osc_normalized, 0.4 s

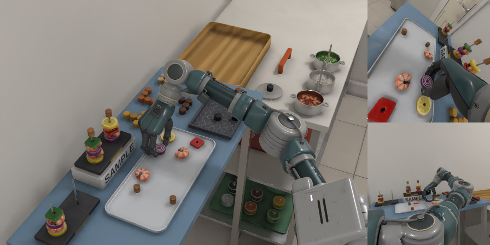R 628 -278 18, 0 0 -100, 11 99 0, 34, tips 15 21 124, 23 70 125, 6 70 125, -9 40 61, -21 39 55. Base. Camera 27 513 957, 42 -64 -65, -83 -55 0

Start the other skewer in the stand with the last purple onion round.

[0.003, 0.011, 0.145, -0.003, 0.002, -0.028, 0.61, 0.000, 0.000, 0.000, 0.000, 0.000, 0.000, 0.000, 0.000, 0.000, -0.005, 0.006, -0.017, -0.004, 0.003, -0.013, 0.000, 0.000, 0.000]
